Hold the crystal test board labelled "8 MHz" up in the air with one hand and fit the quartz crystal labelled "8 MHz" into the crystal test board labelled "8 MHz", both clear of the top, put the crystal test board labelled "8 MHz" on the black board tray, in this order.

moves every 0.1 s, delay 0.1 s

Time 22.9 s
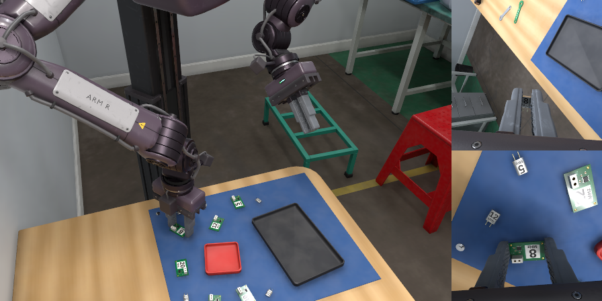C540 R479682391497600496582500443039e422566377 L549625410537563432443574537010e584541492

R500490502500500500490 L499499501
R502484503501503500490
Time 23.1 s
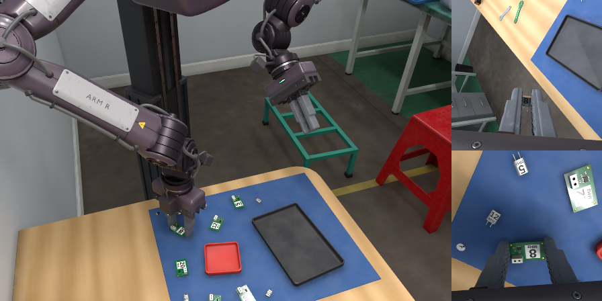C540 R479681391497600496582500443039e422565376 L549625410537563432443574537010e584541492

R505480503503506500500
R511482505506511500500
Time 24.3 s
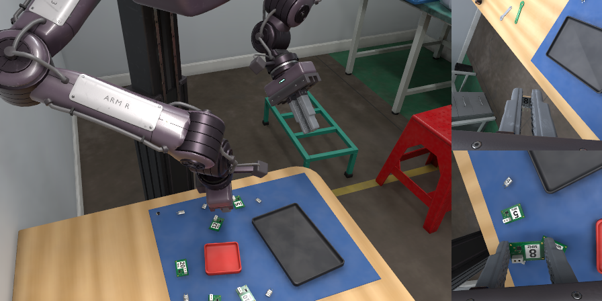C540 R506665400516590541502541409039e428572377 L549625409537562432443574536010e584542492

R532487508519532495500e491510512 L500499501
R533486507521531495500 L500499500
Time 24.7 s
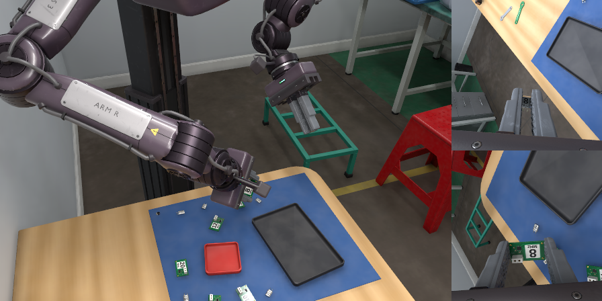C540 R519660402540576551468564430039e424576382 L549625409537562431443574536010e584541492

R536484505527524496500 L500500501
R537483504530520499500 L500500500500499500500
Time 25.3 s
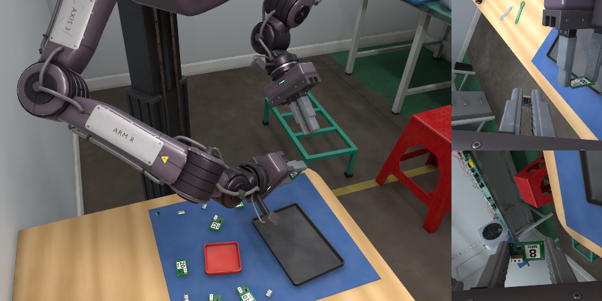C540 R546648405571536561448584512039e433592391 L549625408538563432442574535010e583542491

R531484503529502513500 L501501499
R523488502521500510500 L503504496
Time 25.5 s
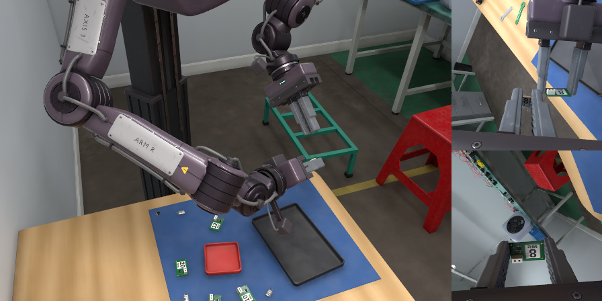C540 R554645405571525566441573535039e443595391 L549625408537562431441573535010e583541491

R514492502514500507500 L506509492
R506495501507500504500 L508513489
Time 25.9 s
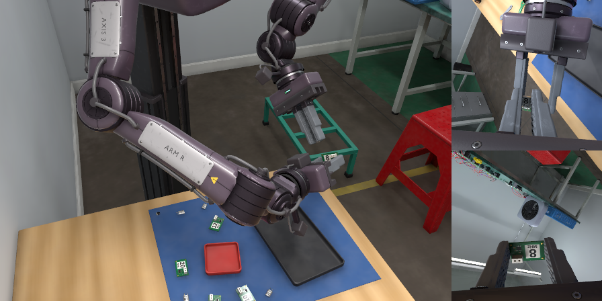C540 R561641406568517571433555551039e454596390 L552629404538562432441573535010e582541489

L507510491
L505507496
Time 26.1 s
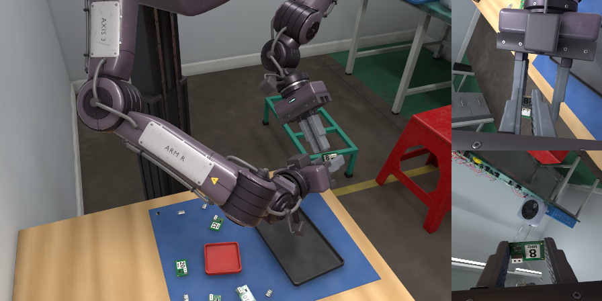C540 R561641406568517571433555551039e454596390 L554632401537562431442573535010e581541487

L503503499
L501501500
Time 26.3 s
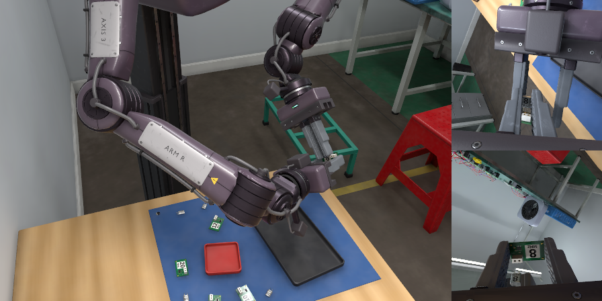C540 R561641406568517571433555550039e454596390 L555634399537562431442573535010e580541486

hold
hold
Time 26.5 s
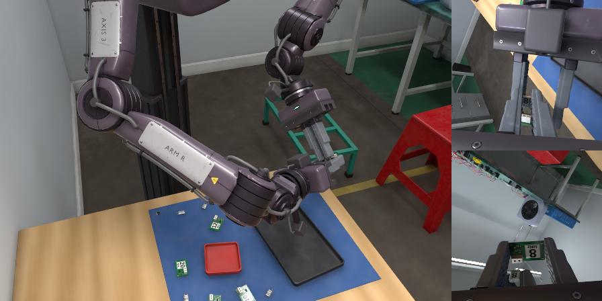C540 R561641406568518571433555550039e454596390 L556635399537562431441573535010e580541486

hold
L501500502501500501500
L502501503501500503500
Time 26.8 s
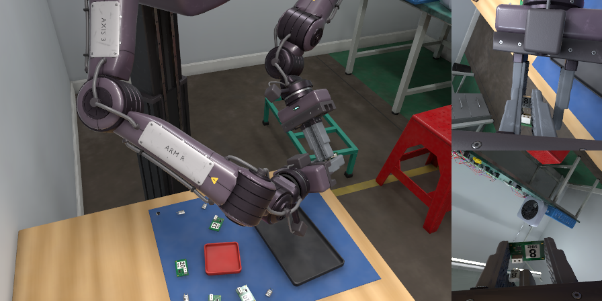C540 R561641406568518571433555550039e454596390 L556635399537562431442573535010e580541486

L502501504501501503500
L502501504
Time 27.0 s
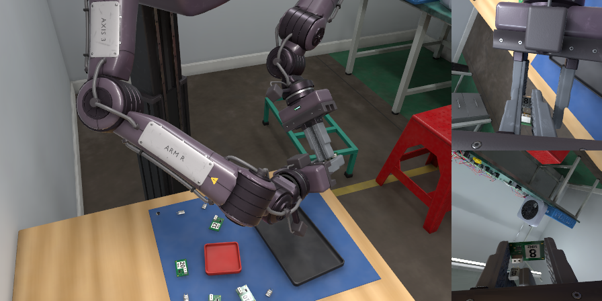C540 R561641406568518571433555550039e454596390 L556635399536564432440572535010e580541487

hold
hold
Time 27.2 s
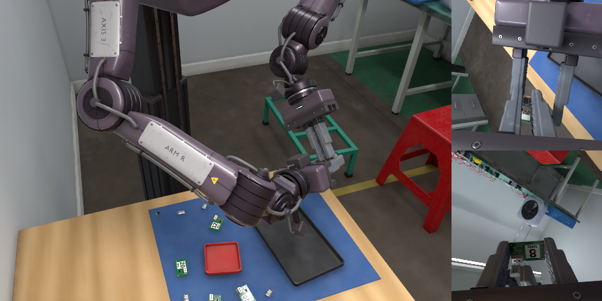C540 R561641406568518571433555550039e454596390 L557635400535565432440571537010e581540487

hold
L499500501500500501500
L500500502
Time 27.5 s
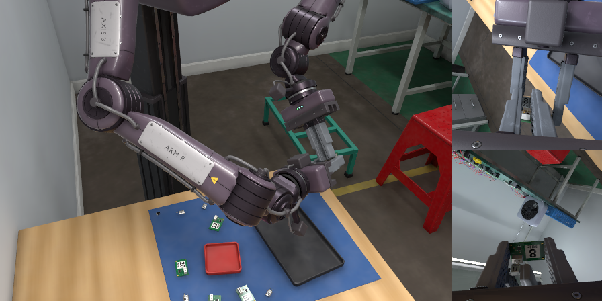C540 R561641406568518571433555550039e454596390 L557635400535565432440571537010e581540487

L501500503500500501500
L502500504
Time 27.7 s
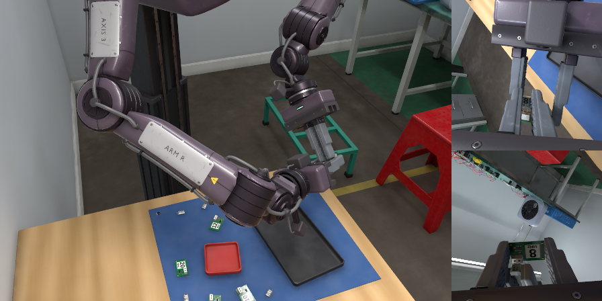C540 R561641406568518571433555550039e454596390 L557636400534565432439570537010e581540487

L503500505
L504500505
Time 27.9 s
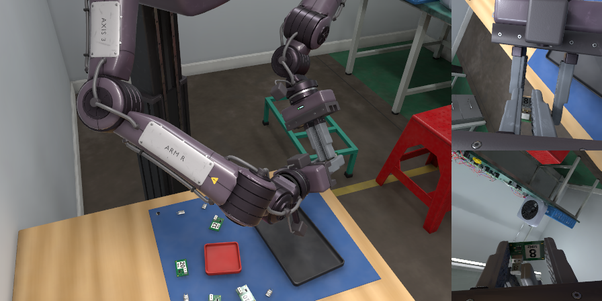C540 R561641406568518571433555550039e454596390 L557636400533565432438570537010e581539488

L504501506
L504501506
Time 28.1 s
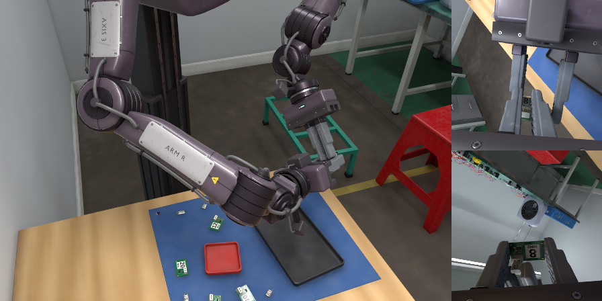C540 R561641406568518571433555550039e454597391 L557636401533565432438570537010e582539488

L504501505
hold
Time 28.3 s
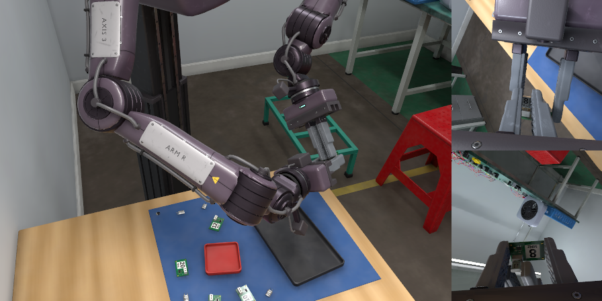C540 R562641406568518571433555550039e454597391 L558636401533565432438570537010e582539489

hold
L504500505
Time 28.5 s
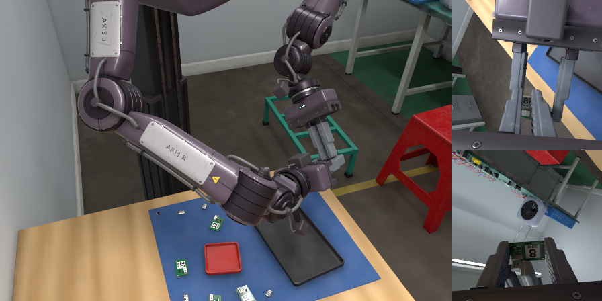C540 R562641406568518571433555550039e454597391 L558636401533565432438570537010e582538489

L505501506
L505501506
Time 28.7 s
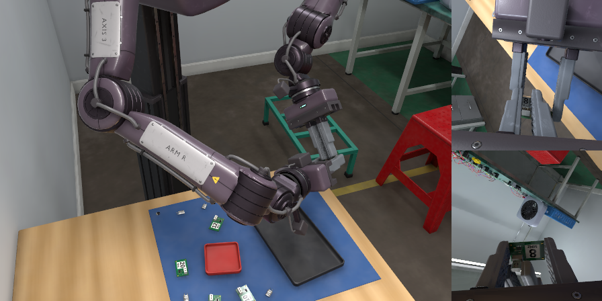C540 R562641406568518571433555550039e454597391 L558636402533565432438570537010e582538489

hold
L502500503
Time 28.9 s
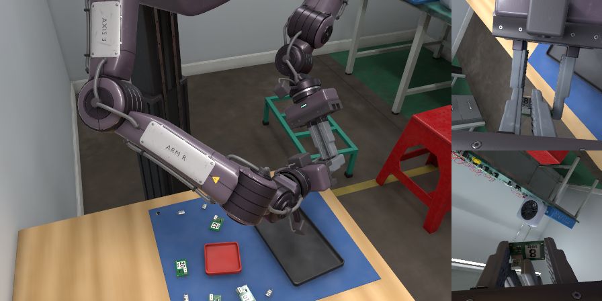C540 R562641406568518571433555550039e454597391 L559636402533565431438570537010e582538489

L500500501
L498499499
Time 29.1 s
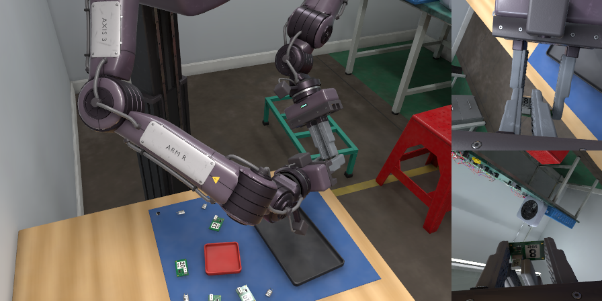C540 R562641406568518571433555550039e454597391 L559636402533565432438570537010e582538489

L497499498
L497499499
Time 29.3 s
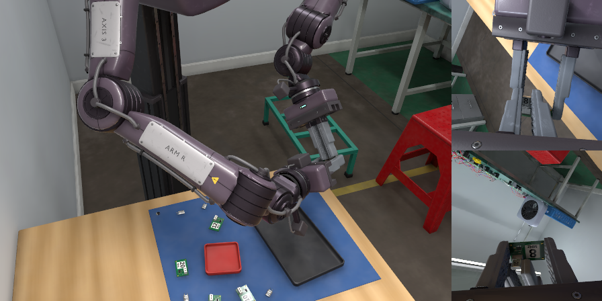C540 R561641406568518571433555550039e454596390 L558636401534565432439570537010e582539489

hold
hold
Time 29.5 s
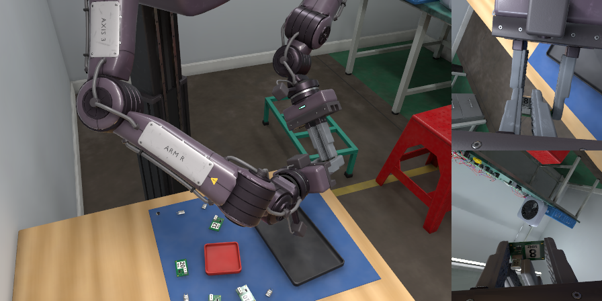C540 R561641405568517571433555550039e454596390 L558636401534565432439570537010e581539488

L499499501500500501510
L499499501500500501506
hold
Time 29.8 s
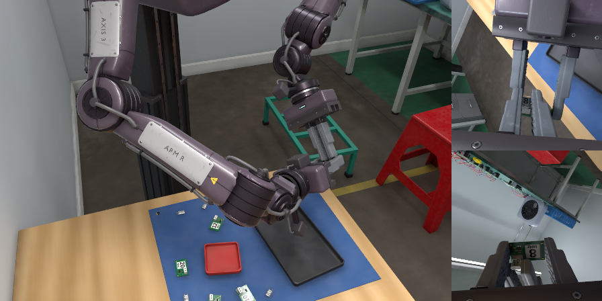C540 R561641405568517571433555550039e454596390 L558636401534566433438569537010e582539488

hold
hold
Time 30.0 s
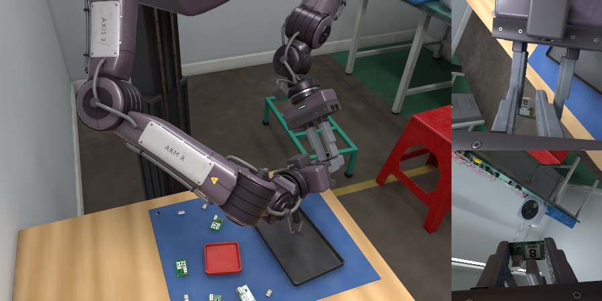C540 R561641406568518571433555550039e454596390 L558636401533566433438569537020e582539488

hold
hold
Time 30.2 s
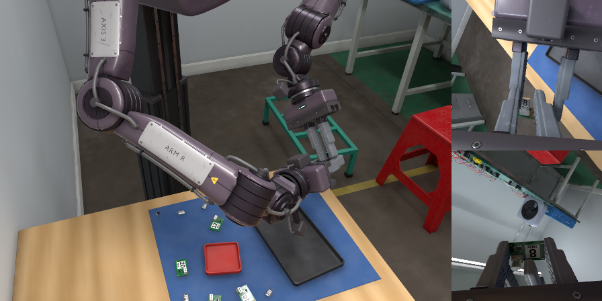C540 R561641406568518571433555550039e454596390 L558636401533566433438569537016e582539488

L498497504
L497493507500500499514
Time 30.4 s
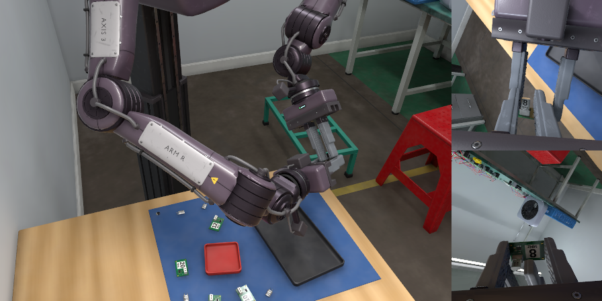C540 R561641406568518571433555550039e454596390 L558636401533566433438569537016e582539488

L494488513
L492482519
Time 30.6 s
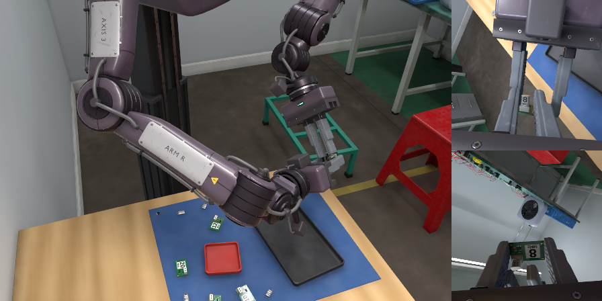C540 R561641406568518571433555550039e454596390 L557634403534566433439570537016e582539489

R499502500498498501500 L491475526
R498506497494496502500 L491471531
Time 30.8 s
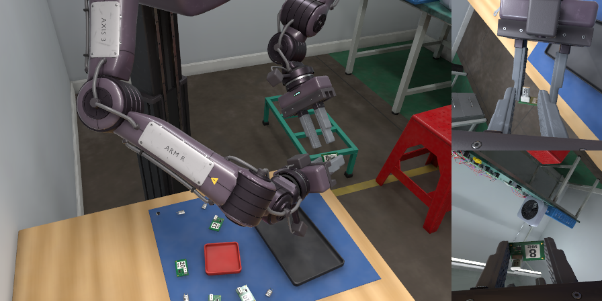C540 R561641406568517571433555550039e454596390 L555631406534566433439570537025e583537491

R497512492487492504500 L494474526e510494519
R494519488481488506500e522479476 L497481518e507498514
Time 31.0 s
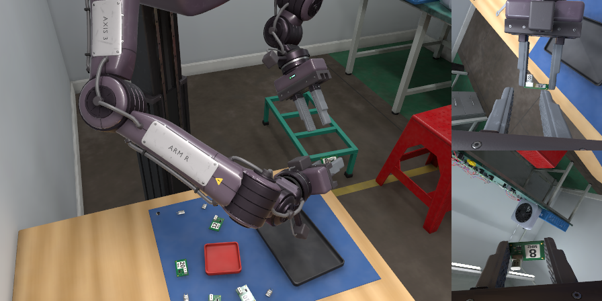C540 R561643404564524573430557543039e456595389 L553623414534566432439570537030e586535496

R493524483477485508500e528473474 L499491509500500499500e504500507
R492526479473483510500e532471477 L499497503
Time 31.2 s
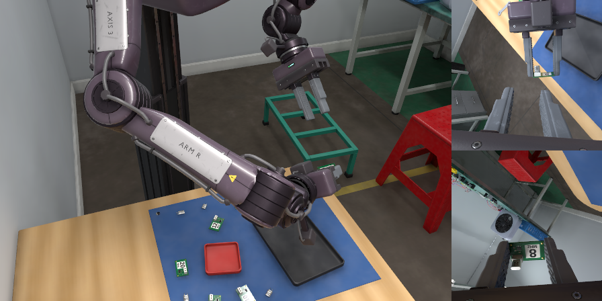C540 R560648401555538574424559527039e460591384 L552620417534565432439570537030e588534499

R491525480471482512500e531473483
R489523481471483512500e528478489
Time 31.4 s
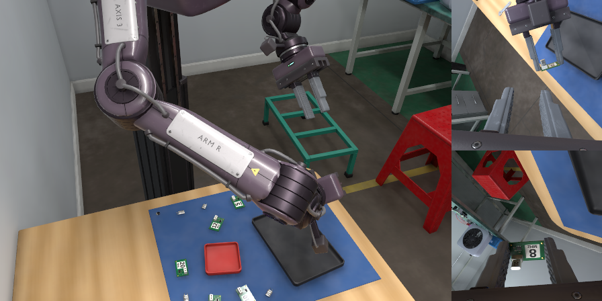C540 R558654396542557571417556504039e467585379 L552620417534565432439570537030e588534500

R487521483471483511500e523479491
R486519484471483510500e519482493
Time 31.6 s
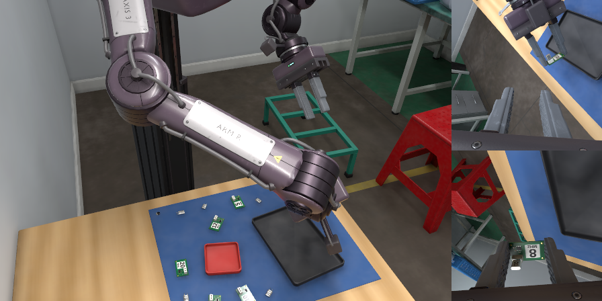C540 R556660391527575560414547481039e472580376 L552620417534565432439570537030e588534500

R485517484471484509500
R485516486471484507500
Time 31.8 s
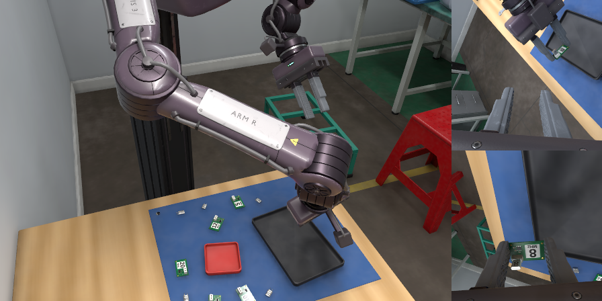C540 R553664387514588545415534460039e475575374 L552620417534565432439570537030e588535500

R485514488473485505500
R486511489477486504500
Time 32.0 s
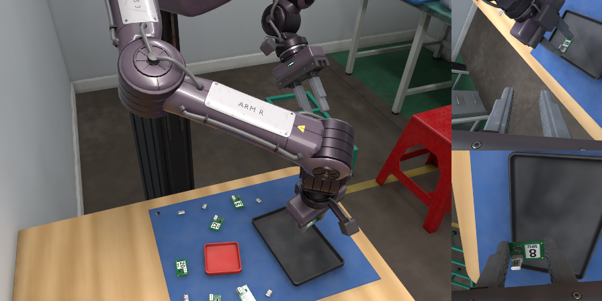C540 R549668384506596526419520444039e477574373 L552620417534565432439570537030e588535500

R489507492483490503500
R493504496489494502500
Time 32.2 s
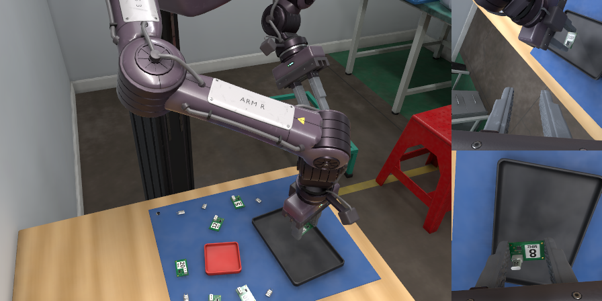C540 R546670381501599510425508434039e477573373 L552620417534565432439570537030e588535500

R496502499495497501500
hold
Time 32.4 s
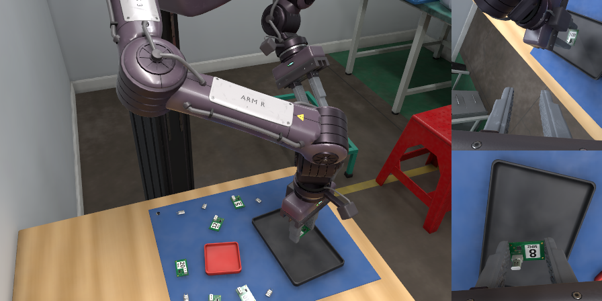C540 R545671380500600503427502431039e477573373 L552620417534565432439570537030e588535500

hold
L500499502
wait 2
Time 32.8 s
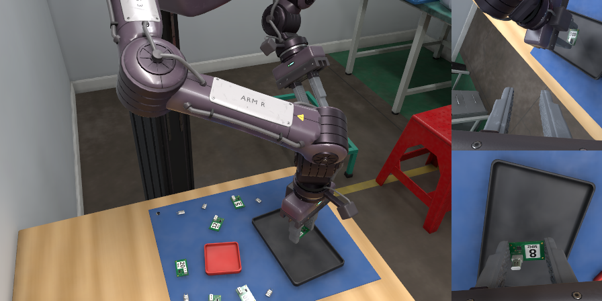C540 R545671380500600503428502431039e477573373 L552620417534565432439570537030e588535500

R499499502
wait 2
R499504501
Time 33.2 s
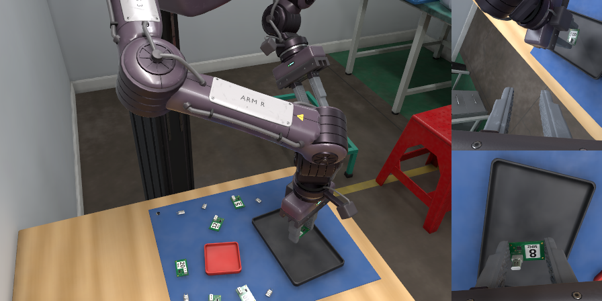C540 R545671381500600504428502431039e477573373 L552620417534565432439570537030e588535500

R499509501
R499513501499500500500
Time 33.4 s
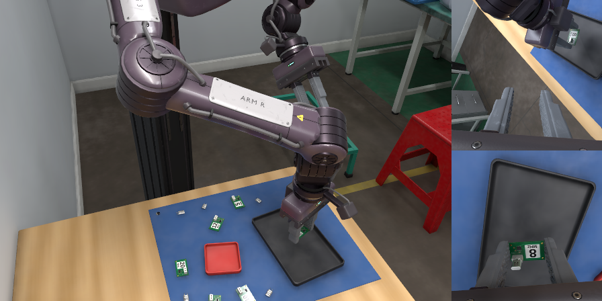C540 R545672380500600504428502431039e477573373 L552620417534565432439570537030e588535500

R500515501
R500513501
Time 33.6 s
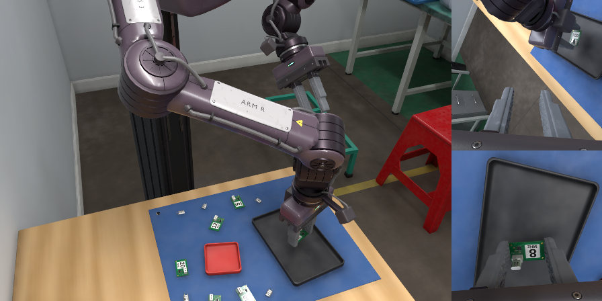C540 R545675380500600503427502431039e478575374 L552620417534565432439570537030e588535500

R500509501500500500500
R499505502
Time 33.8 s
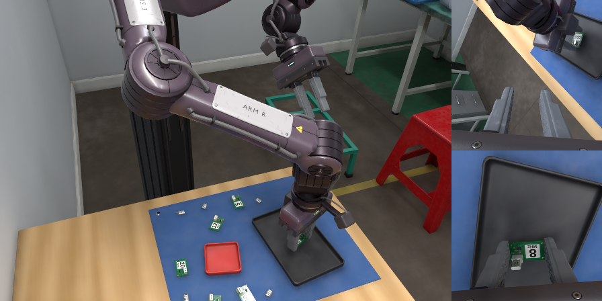C540 R545679380500600503427502431039e478576375 L552620417534565432439570537030e588535500

R499503502
hold
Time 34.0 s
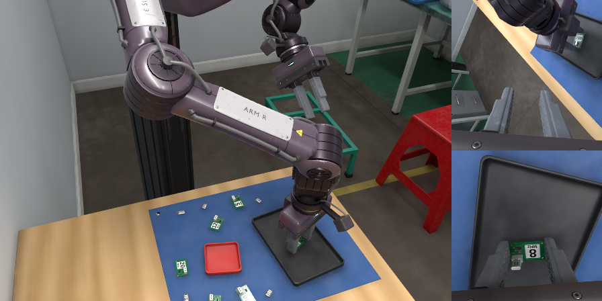C540 R545680380499600503428502431039e479576376 L553620417534565432439570537030e588535500

hold
R500499501
